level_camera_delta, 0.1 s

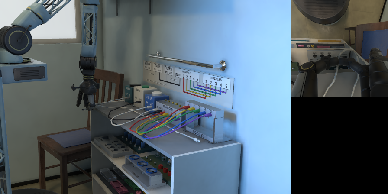R -333 484 1926, -6 99 11, -47 -12 88, 0, tips 0 -13 158, 30 102 174, 0 6 160, -30 100 174. Camera 491, 0 21 98, 100 0 0

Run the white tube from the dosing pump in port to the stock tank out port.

R499500501500499500500t500519487i500507495m500472478r500497501
